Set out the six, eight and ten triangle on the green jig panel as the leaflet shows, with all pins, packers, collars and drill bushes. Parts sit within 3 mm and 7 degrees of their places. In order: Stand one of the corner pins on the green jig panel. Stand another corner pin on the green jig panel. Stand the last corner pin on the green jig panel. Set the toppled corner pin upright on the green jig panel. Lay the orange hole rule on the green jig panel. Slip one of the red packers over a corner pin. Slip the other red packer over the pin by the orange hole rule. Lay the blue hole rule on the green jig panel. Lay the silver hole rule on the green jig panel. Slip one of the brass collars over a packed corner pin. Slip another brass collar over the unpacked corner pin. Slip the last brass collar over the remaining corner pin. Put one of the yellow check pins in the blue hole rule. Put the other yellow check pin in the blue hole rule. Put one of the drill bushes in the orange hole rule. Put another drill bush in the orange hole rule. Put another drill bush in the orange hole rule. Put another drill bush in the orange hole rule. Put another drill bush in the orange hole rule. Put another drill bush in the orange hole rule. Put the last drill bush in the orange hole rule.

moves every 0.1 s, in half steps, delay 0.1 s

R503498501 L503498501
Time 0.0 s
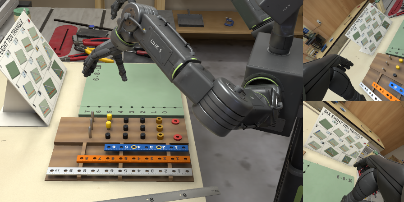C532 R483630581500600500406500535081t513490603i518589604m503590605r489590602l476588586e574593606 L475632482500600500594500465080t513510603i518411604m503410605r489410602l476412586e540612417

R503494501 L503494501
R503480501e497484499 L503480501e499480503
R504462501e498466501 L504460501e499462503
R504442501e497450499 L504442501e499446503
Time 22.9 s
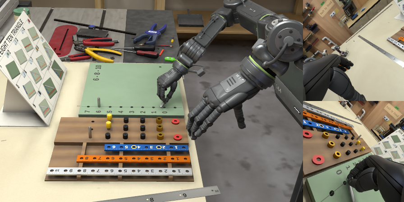C532 R520697555494600497411493456000t514538603i519547605m505540604r492535550l482534546e590632622 L535613401500600500599500517080t513510603i518411604m503410605r489410602l476412586e624593377

hold
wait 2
Rm500502501
R502498499501500497500t499496501i500501500m500505501r500500501l500500501
Rt499489501i501507500m500512502r500500502
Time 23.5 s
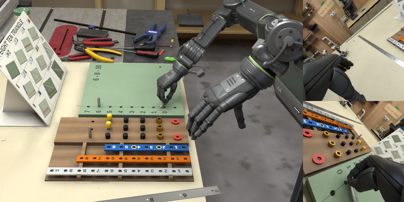C532 R520698555494600497411493456000t514538603i519547605m505540604r492535550l482534546e589632622 L535613401500600500599500517080t513510603i518411604m503410605r489410602l476412586e624593377

R502498499500500500500t499484501i501510500m500515501r499501503l500500501
Rt499486501m500513501r500500502l500500501
R503496501t499492501i500505500m501507500r500500502l500500501
R503478501l500500501
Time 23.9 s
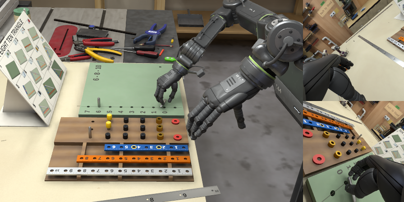C532 R520698555495600497411494456020t513523604i520556605m505556605r492535553l482533547e589632622 L535613401500600500599500517080t513510603i518411604m503410605r489410602l476412586e624593377

R499458498i500502500m500502500l500500501
R488448489m500501500r500499501l500500501
R469450476500502500500
R439464455501506497500l501500501e422502473
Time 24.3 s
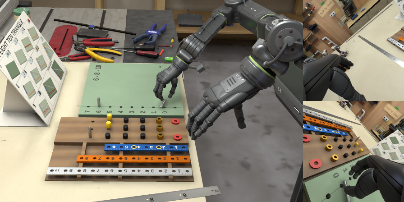C532 R520693554495600497411494456024t512521605i520558605m505558605r492535554l481533548e590632622 L535613401500600500599500517080t513510603i518411604m503410605r489410602l476412586e624593377

R411480434501510497500r500499501l501499501e385506451
R392492422501514497500e367504434
R383498414501516497500e367504421
R383498412501516497500e370506406
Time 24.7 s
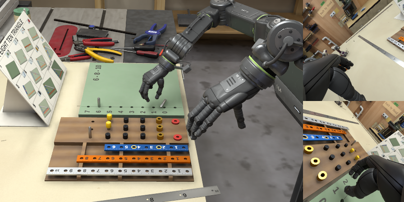C532 R505689544497600498408496461024t512521605i520558605m505558605r492534556l482533550e574632616 L534613401500600500599500517080t513510603i518411604m503410605r489410602l476412586e624593377

R383496412501516497500e380502398
R383496412502516499500
R381496413502516499500
R381500413502516499500
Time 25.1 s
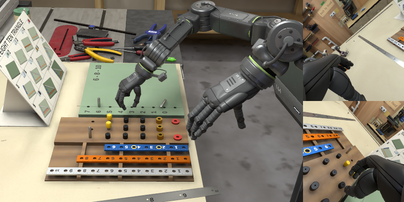C532 R485688530499600499405499469024t512521605i520558605m505558605r492534556l482532550e554633601 L535613401500600500599500517080t513510603i518411604m503410605r489410602l476412586e624593377

R381500413502516499500
R384502416502516499500
R394506421500514500500
R419516440e461512382
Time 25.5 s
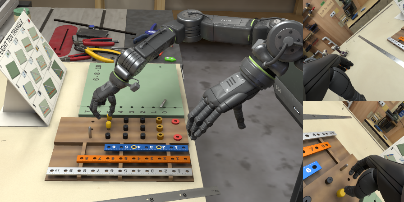C532 R466688515501600500403501477024t512521605i520558605m505558605r492534556l482532550e541634579 L534613401500600500599500517080t513510603i518411604m503410605r489410602l476412586e624593377

R450526462
R475524483501502502500
hold
hold
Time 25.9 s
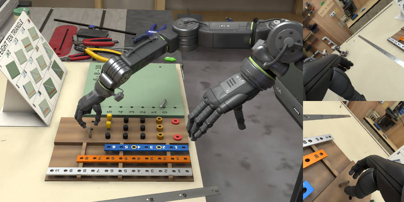C532 R457692509501600500402501480024t512521605i520558605m505558605r492534556l482532550e536636564 L535613400500600500599500517080t513510603i518411604m503410605r489410602l476412586e624593377

hold
hold
hold
R501512504501500502500
R503524503
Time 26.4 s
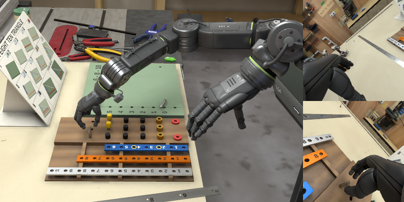C532 R457692508501600500402501480024t512521605i520558605m505558605r492534556l482532550e536637563 L535613401500600500599500517080t513510603i518411604m503410605r489410602l476412586e624593377

R503530503
R503528503t500504500i500498500m500497500
R503518501t500506500i500496500m500494500
Ri500496500
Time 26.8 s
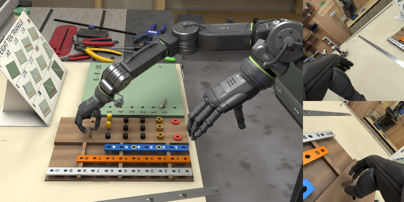C532 R457697509500600500402500480021t512523605i520557605m505556606r492534556l482532550e536639563 L535613401500600500599500517080t513510603i518411604m503410605r489410602l476412586e624593377

Rt500506500i500495500m500494500
Rt500505500i500495500m500494500
Rt500505500i500495500m500494500
Rt500506500i500495500m500494500
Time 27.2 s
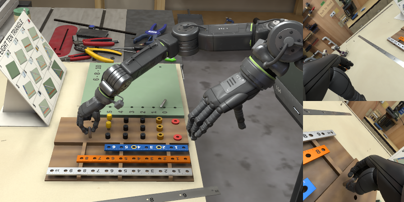C532 R457698509500600500402500480008t512529605i520551605m505549606r492534556l482532550e536639562 L535613401500600500599500517080t513510603i518411604m503410605r489410602l476412586e624593377

Rt500501499i500495500m500499499
Ri500495500
Rt500500499i499494500
R501496502t501507498i499499499m500496499
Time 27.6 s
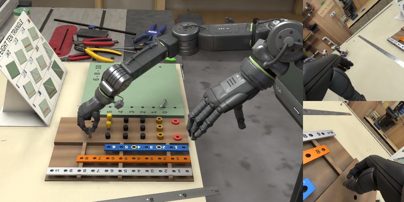C532 R457698509500600500402500480004t512530605i521547606m505547605r492534556l482532550e536639562 L535613401500600500599500517080t513510603i518411604m503410605r489410602l476412586e624593377

R503484503t501512497i499498498m500495498r500500498l500501499
R503468503l500500498
R504452505i499496498m499495498r500500497l501500498
R508442510498500501500t501508497l501500498
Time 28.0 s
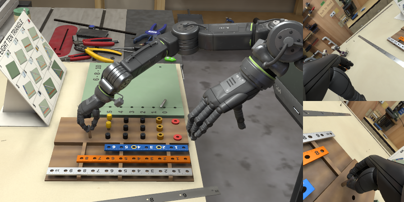C532 R457695509500600500402500480002t513533604i521547605m506547605r492534554l482533548e536639563 L535613401500600500599500517080t513510603i518411604m503410605r489410602l476412586e624593377

R516440530r500500498l501500498
R529442556499502503500r500500498l500500498
R544458589t500509497r500500498l500500498e530476598
R556474612t500511497m500495498r500500498l500500498e544482614
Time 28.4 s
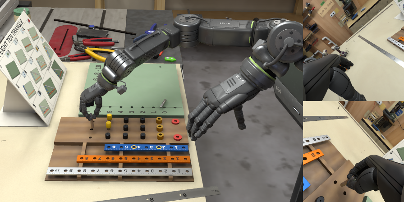C532 R458687512499600500402499480001t513533604i520547605m505546605r492533552l483533546e537634569 L535613400500600500599500517080t513510603i518411604m503410605r489410602l476412586e624593377

R563490629500502500500t501512496i498495498r500500498e556488620
R567496634500504500500i498494498m500494497r500500498l500501498e566488619
R567500634r500501498
R569500633500504500500
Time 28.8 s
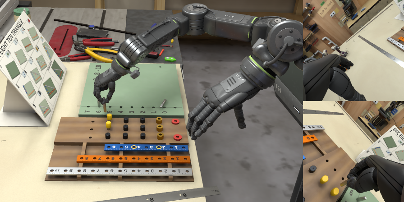C532 R467684531498600500402498482001t513534604i520548605m505546605r492533549l482533544e545632589 L535613401500600500599500517080t513510603i518411604m503410605r489410602l476412586e624593376

R569500633500502500500t500511496l500501499
R567500634498502501500
R567500634498502501500r499501499
R567500634
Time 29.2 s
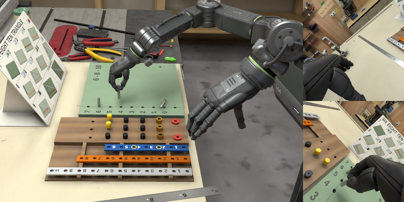C532 R479684556497600499401497484001t513534604i520548605m505546605r492534548l482535543e560631606 L535613401500600500599500517080t513510603i518411604m503410605r489410602l476412586e624593377

R567500634501502502500
R566498632501504502500
R566498632
R566498632
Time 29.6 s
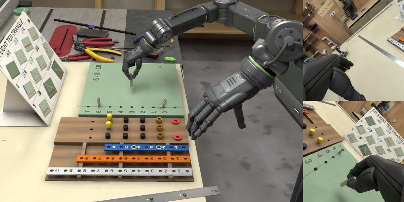C532 R490684577496600499401495485001t513534604i520548605m505546605r491535547l482535543e578631618 L535613401500600500599500517080t513510603i518411604m503410605r489410602l476412586e624593377

R566500632500502500500
R566498632501504502500
R566498632
R566498632
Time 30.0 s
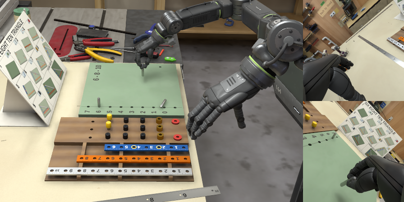C532 R500684599495600499401495487001t513534604i520548605m505546605r491535547l482535543e595630624 L535613401500600500599500517080t513510603i518411604m503410605r489410602l476412586e624593377

R566498630501502502500
R566500630e571502504 Le497500499
R563508622501502502500
R557518610
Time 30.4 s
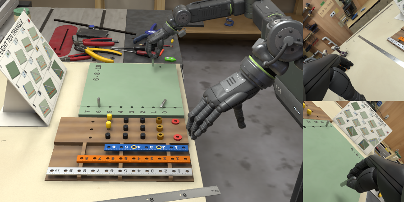C532 R511684621494600499401494488001t513534604i520548605m505546605r491535547l482535543e608629625 L535613401500600500599500517080t513510603i518411604m503410605r489410602l476412586e624593377

R541532581500502500500
R527540550500502500500
R514532523
R507518508
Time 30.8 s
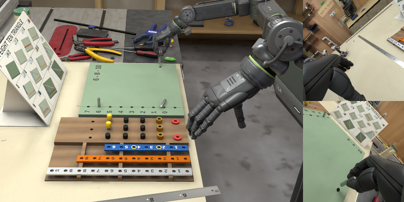C532 R517689634494600499401493489001t513534604i520548605m505546605r491535547l482535543e614630625 L535613401500600500599500517080t513510603i518411604m503410605r489410602l476412586e623593377

Rt499511496r500501499
R504500499
hold
hold
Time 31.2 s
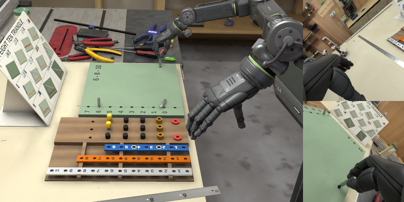C532 R518691634494600499401494489001t513534604i520548605m505546605r491536547l482535543e614630625 L535613401500600500599500517080t513510603i518411604m503410605r489410602l476412586e623593377

hold
hold
R501496496
hold
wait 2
